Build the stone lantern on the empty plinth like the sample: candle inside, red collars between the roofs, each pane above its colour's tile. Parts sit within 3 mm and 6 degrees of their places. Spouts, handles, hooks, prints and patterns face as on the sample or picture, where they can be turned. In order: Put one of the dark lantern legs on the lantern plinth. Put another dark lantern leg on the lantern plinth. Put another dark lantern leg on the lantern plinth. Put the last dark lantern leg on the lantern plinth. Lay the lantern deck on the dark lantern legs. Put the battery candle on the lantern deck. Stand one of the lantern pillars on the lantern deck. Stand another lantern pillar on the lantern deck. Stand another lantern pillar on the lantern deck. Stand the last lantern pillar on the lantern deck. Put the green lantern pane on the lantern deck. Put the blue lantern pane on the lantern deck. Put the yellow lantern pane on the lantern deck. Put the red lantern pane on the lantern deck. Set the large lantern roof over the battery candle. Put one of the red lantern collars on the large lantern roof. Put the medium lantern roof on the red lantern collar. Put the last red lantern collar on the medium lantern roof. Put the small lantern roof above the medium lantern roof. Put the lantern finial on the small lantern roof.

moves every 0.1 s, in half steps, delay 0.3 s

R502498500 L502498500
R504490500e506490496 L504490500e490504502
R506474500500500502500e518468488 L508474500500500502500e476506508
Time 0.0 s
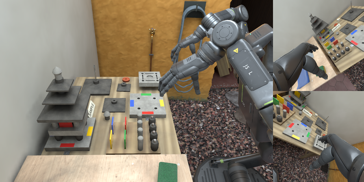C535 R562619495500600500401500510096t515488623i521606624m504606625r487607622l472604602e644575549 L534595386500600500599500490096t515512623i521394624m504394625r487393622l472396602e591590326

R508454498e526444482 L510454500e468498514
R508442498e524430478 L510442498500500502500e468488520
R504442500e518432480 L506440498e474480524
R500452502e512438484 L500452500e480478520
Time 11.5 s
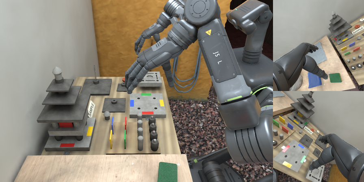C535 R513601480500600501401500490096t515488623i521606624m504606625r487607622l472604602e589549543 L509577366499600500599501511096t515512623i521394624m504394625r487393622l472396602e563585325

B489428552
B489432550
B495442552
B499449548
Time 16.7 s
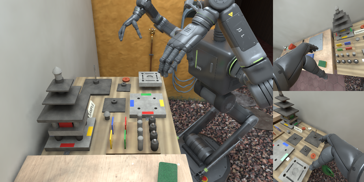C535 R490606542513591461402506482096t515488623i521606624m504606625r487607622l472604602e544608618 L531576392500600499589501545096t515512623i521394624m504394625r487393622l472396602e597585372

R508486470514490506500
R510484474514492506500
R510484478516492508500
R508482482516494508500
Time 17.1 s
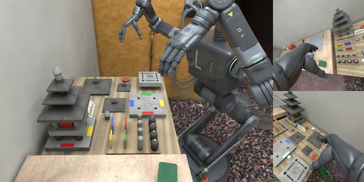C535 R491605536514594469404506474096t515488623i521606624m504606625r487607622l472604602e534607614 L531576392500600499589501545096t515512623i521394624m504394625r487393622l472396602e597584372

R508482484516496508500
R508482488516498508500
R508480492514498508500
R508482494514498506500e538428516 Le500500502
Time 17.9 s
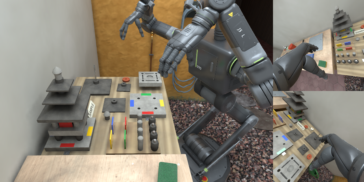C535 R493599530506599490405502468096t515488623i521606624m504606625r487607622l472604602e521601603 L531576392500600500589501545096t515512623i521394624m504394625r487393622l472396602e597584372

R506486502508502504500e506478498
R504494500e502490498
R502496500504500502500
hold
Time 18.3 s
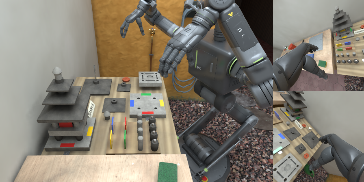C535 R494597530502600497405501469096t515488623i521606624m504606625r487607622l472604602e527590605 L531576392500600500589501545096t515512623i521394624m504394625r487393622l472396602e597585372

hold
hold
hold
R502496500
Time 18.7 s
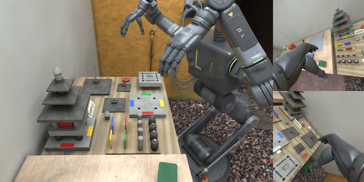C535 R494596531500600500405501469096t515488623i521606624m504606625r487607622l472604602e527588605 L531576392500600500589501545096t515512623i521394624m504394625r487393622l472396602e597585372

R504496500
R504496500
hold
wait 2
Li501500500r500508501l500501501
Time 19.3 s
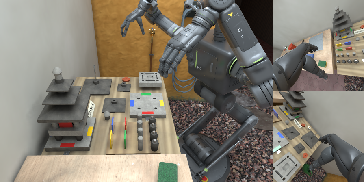C535 R494596531500600500405501469096t515488623i521606624m504606625r487607622l472604602e527588605 L531576392500600500589501545096t515512623i521394624m504394625r487393622l472396602e597585372

Li502500500m501500500r500538496l502520507
Lm502500500r502563471l505552499
Li502500500r502555450l507563472
Lr502529450l505543453
Lr501506474l502516460
Ll500501483
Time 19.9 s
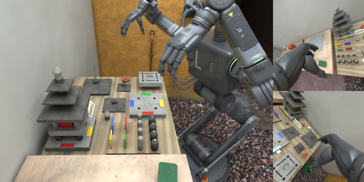C535 R494596531500600500405501469096t515488623i521606624m504606625r487607622l472604602e527588605 L531576392500600500589501545096t515512623i523394624m505394625r487431617l473418609e597585372

Lr501500498l501500497
L500506504500502500500t500495501i500509501m500506500r500500496l501499497
L498520510500506500500t500489501i500514501m500511500e512504494
L496542518500514500500t500489501i500514501m500512500e530508486
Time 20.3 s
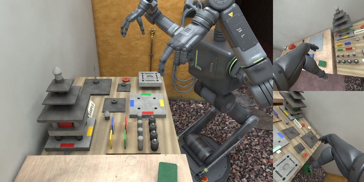C535 R494596531500600500405501469096t515488623i521606624m504606625r487607622l472604602e527588605 L531576392500600500589501545096t515512623i524395624m506394625r490460570l478462563e597585372

L492562526500522500500t500487500i500511500m500512500l500500499e540510482
L488582536500528500500t500488500i500511500m500512500e540520480
L486594542502532500500t500487500i500511500m500512500
L484600544502534500500t500487500i500510500m500512500
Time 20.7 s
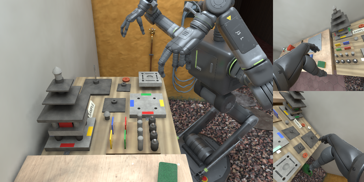C535 R494596531501600500405501469096t515488623i521606624m504606625r487607622l472604602e527588605 L530581394500600499591501541082t515503624i524408626m506403625r490460566l479461560e600585371

L484596544502536500500t500495500i500505500m500505500
L484596546500534500500t500497500i500503500m500505500
L484598548500534500500t500497500m500503500
L484598546500534500500t500491499i499506499m500505499r500499499l500500499
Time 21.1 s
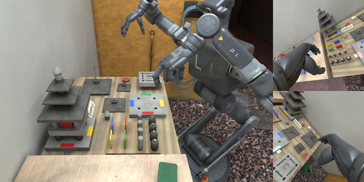C535 R494596531500600500405501469096t515488623i521606624m504606625r487607622l472604602e527588605 L527599402500600500598500521054t515488624i524420626m506418625r490460566l479461560e604592367

L484596544502536500500t500499500i500501500m501502500r500499500
L484596544502536500500t500492499i500504499m500505499
L484598544502534502500t500502500i500497500m500499500r500500501l501500500
L484598544500534502500i500498500
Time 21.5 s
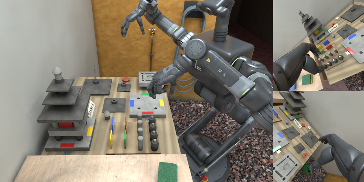C535 R494596531500600500405501469096t515488623i521606624m504606625r487607622l472604602e527588605 L523619411500600499600500497044t515483624i524424625m506423625r490460566l479461560e603603365

L486598542500534500500
L488600538500534500500
L490598528500530500500
L494588518500524500500
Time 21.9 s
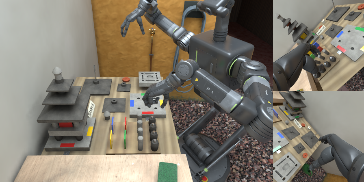C535 R494596531500600500405501469096t515488623i521606624m504606625r487607622l472604602e527588605 L519639420500600500596500472041t515480624i523425625m506425625r490460566l479461559e601614366

L500566506e506526504
L502542502502504502500
L502522500
L502512500
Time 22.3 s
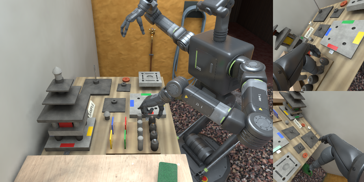C535 R494596531501600500405501469096t515488623i521606624m504606625r487607622l472604602e527588605 L517659426501600499588499453043t515482624i523424625m506423625r490460566l479461559e598625368

L502502498
hold
hold
hold
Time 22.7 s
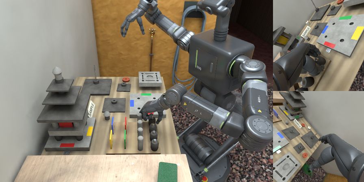C535 R494596531500600500405501469096t515488623i521606624m504606625r487607622l472604602e527588605 L517665427500600500587500451043t515482624i523424625m506423625r490460566l479461559e600627368

hold
hold
L504496498
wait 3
L500500498t500495500i500505500m500505500
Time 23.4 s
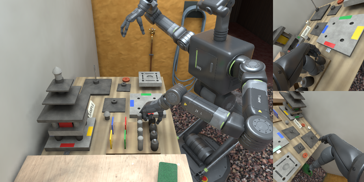C535 R494596531501600500405501469096t515488623i521606624m504606625r487607622l472604602e527588605 L517665427500600500587500451043t515482624i523424625m506423625r490460566l479461559e600627368

L500502498t500490500i500511500m500510500
L500502498t500498500i500501500m500501500
Lt500493499i500503499m500502499r500500498l500500499
Lt501488497i499504498m500503498r500500497l500500497
Lt501483496i499509498m500508498
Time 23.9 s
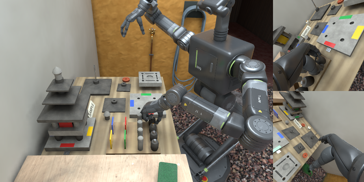C535 R494596531500600500405501469096t515488623i521606624m504606625r487607622l472604602e527588605 L517666426500600500587500451031t515476624i524431625m506430625r490460566l479461559e600627368

Lr500500497
Lt501487497r500500497l501499498
L502494500i499508499l501499498
L502488500t501492498i500505499m500503499r500500497l501499498
L500472502l500500498
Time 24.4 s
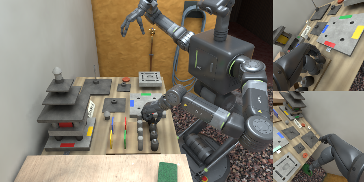C535 R494596531500600500405501469096t515488623i521606624m504606625r487607622l472604602e527588605 L517666426500600500587500451027t515473623i523430625m506431624r490460563l479461557e600627368

L498458510r500499497l500500498
L492442532l500500498
L486436558
L480438582t501491498i499506499r500499498l500499498
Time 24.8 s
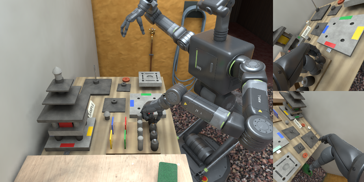C535 R494596531501600500405501469096t515488623i521606624m504606625r487607622l472604602e527588605 L517664426500600500587500451028t515473623i524431625m506431624r490460560l479460554e600626368

L475446596
L471464604e410472551
L469480610r499499499
L469500612
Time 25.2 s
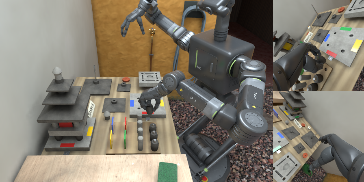C535 R494596531500600500405501469096t515488623i521606624m504606625r487607622l472604602e527588605 L514652437500600500587500451028t515473623i524431625m506431624r490459557l479460552e590622371

L471514608500500500500
L471532604
L473542590t501489498m500505499r500499500
L484546566t501487497i499507498
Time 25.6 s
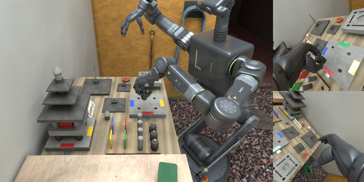C535 R494596531501600500405501469096t515488623i521606624m504606625r487607622l472604602e527588605 L507648458500600500587500451028t515473623i524431625m506431624r490458556l478459551e572618383

L492540538t501485496i499508498m500506498
L498528516m500506498e492510514
L500516504t501491498i499506499m500504499l500499500
hold
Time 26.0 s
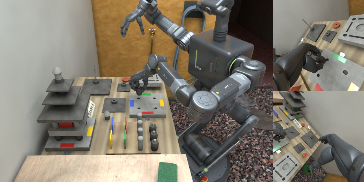C535 R494596531501600500405501469096t515488623i521606624m504606625r487607622l472604602e527588605 L502656477501600500587499451027t515473624i524431625m506431624r490457556l478459551e560621396

hold
hold
L504500496500500504500
L506506494500500506500
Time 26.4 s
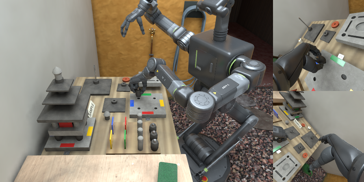C535 R494596531500600500405501469096t515488623i521606624m504606625r487607622l472604602e527588605 L501660479500600500587500451027t515473624i524431625m506431624r490457556l478458551e560623398

L506512494
L504516496
L502516498
L502512500
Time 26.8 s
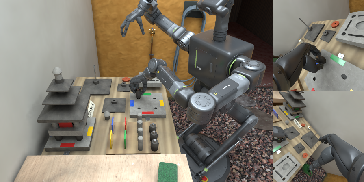C535 R494596531501600500405501469096t515488623i521606624m504606625r487607622l472604602e527588605 L502661479498600500587502451027t515473624i524431625m506431624r490457556l478458551e560624397

hold
Lt501490498
Lt501488497i499507499m500505499
Lt501486496i499508498
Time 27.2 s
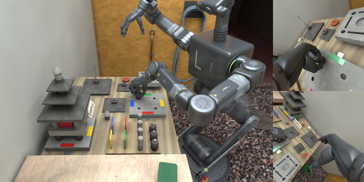C535 R494596531501600500405501469096t515488623i521606624m504606625r487607622l472604602e527588605 L502664478498600500587502451027t515473624i524431625m506431624r490457556l478458551e561626397

Lt502485496m500506498
Lt501492498i500504499m500503499
Lt500501500i500499500m500500499
Lm500499500
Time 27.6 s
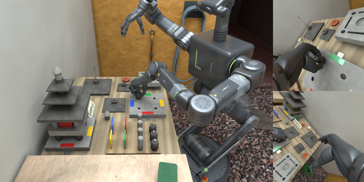C535 R494596531501600500405501469096t515488623i521606624m504606625r487607622l472604602e527588605 L502664479498600500587502451027t515473624i524431625m506431625r490457556l478458551e561626397

L502498498t500502500i500498500m500498500
L502494498t500502500i500498500m500497500
L502490498t500503500i500497500m500497500
L502476498t500506500i500495500m500495500r500502503l501502502
L504458496m500496501r500501503l500501502
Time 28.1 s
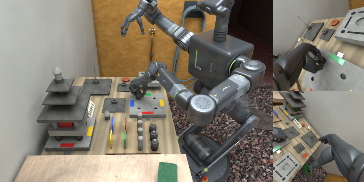C535 R494596531501600500405501469096t515488623i521606624m504606625r487607622l472604602e527588605 L502664478498600500587502451031t515476624i524429625m506430624r490457556l478458551e561626397

L506438482t500505500m500497501r500502507l500501504
L512426462l500501503
L516424436m500499500r500500504l501503504
L522434414r500500502l501502503e546464442
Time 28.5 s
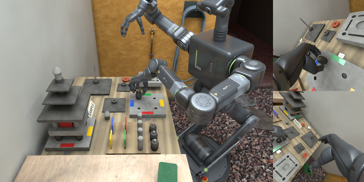C535 R494596531501600500405501469096t515488623i521606624m504606625r487607622l472604602e527588605 L502659478498600500587502451041t515481624i524424625m506425625r490458559l478459553e561624397

L527454400500500498500r500500502l501501504
L529468394
L529486392
L529498388r500501501
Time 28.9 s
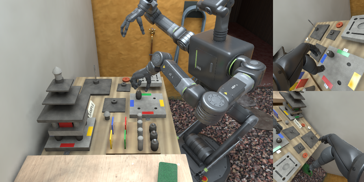C535 R494596531501600500405501469096t515488623i521606624m504606625r487607622l472604602e527588605 L505645464497600500587502451044t515483624i524424625m506424625r490459564l478462557e566617388

L529510390500500498500
L529520390
L527534396500500498500e580514462
L527546400
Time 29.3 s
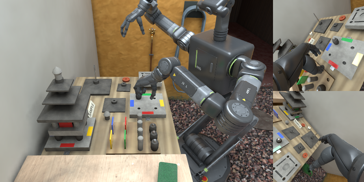C535 R494596531501600500405501469096t515488623i521606624m504606625r487607622l472604602e527588605 L510643442498600500587502451044t515483624i524424625m506424625r490460566l479461559e581617376

L523556412
L518562434
L512560460
L506556482498500498500
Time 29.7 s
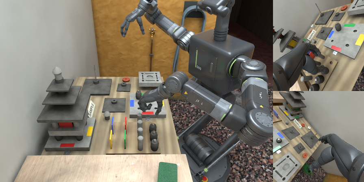C535 R494596531500600500405501469096t515488623i521606624m504606625r487607622l472604602e527588605 L515651422499600500587501451044t515483624i524424625m506424625r490460566l479461560e597620368

L502544496
L500528500
L502512502
L502504500
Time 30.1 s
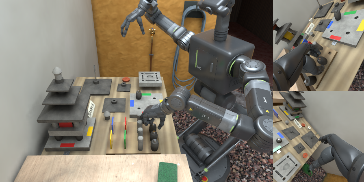C535 R494596531500600500405501469096t515488623i521606624m504606625r487607622l472604602e527588605 L517663414500600500587500451044t515483624i524424625m506424625r490460566l479461560e606625366

hold
hold
hold
Lt500495500i500505500m500505500
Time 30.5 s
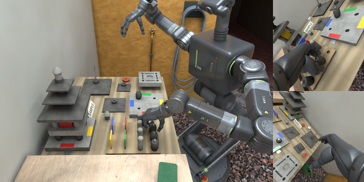C535 R494596531500600500405501469096t515488623i521606624m504606625r487607622l472604602e527588605 L517666414500600499587500451044t515483624i524424625m506424625r490460566l479461560e606627366

L500500500t500489500i500511500m500511500
Lt500497500i500501500m500501500
Lt500492499i499503499m500503499r500499498l500499498
Lt501487497i499504498m500504498r500500497l501500497
Lt501483496i499509498m500508498r500500497l501500497
Lt501486497r500500497l501499497
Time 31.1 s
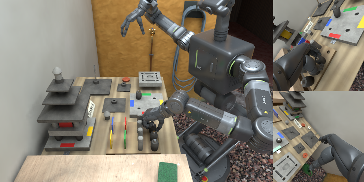C535 R494596531500600500405501469096t515488623i521606624m504606625r487607622l472604602e527588605 L517666414500600499587499451030t515476624i524431625m506431625r490460566l479461560e606627366

Li499508499r500500497l501499497
L502494500t501486497m500506499
L502488500r500500497l500500498
L502474504m499506498l500500498
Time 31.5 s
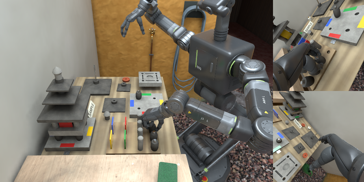C535 R494596531500600500405501469096t515488623i521606624m504606625r487607622l472604602e527588605 L517666414500600499587499451027t515473623i524431625m506431624r490460563l479461556e606627366

L502460510
L506450534i499508498r500499498l500499498
L508446558
L512444582e456474510
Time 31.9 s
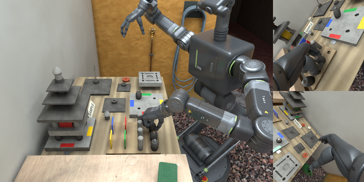C535 R494596531501600500405501469096t515488623i521606624m504606625r487607622l472604602e527588605 L517664415500600499587499451027t515473624i523431625m506431625r490460559l479460553e605626366

L511446596r500499499l500499499e444472516
L513454604e438476522
L513464610502500500500e430480530
L513480612r499499499
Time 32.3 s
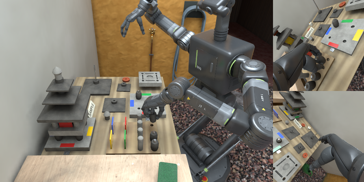C535 R494596531500600500405501469096t515488623i521606624m504606625r487607622l472604602e527588605 L518654425500600500587500451027t515473624i523431625m506431625r490459557l479459552e600622367

L513492612
L513504614
L513520610
L513536604
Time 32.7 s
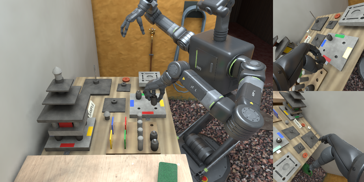C535 R494596531501600500405501469096t515488623i521606624m504606625r487607622l472604602e527588605 L520647447500600500587500451027t515473624i523431625m506431625r490458557l478458551e586618373

L511546592
L510546564
L508542540
L506530518
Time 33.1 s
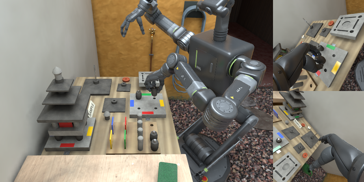C535 R494596531501600500405501469096t515488623i521606624m504606625r487607622l472604602e527588605 L523650469500600500587500451027t515473624i523431625m506431625r490458556l478458551e570619385

L504516504
L502506498
hold
hold
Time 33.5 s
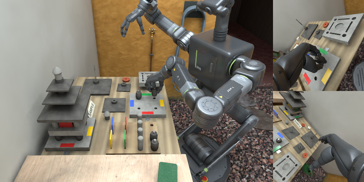C535 R494596531501600500405501469096t515488623i521606624m504606625r487607622l472604602e527588605 L524659479500600500587500451027t515473624i523431625m506431625r490458556l478458551e565625391

hold
L502502498502500504500
L504506496502500506500
L504512496
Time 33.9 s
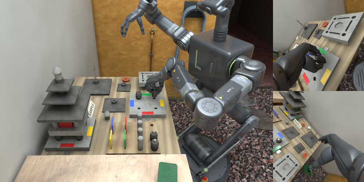C535 R494596531500600500405501469096t515488623i521606624m504606625r487607622l472604602e527588605 L524660479500600500587500451027t515473624i523431625m506431625r490458556l478458551e565625391

L504516498
L502516500
L502512498
L502506498
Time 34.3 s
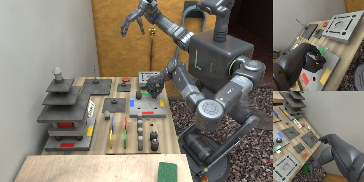C535 R494596531501600500405501469096t515488623i521606624m504606625r487607622l472604602e527588605 L524662479498600501587503451027t515473624i523431625m506431625r490458556l478458551e566627390

hold
hold
hold
L502500498t500493498i500504499m500503499
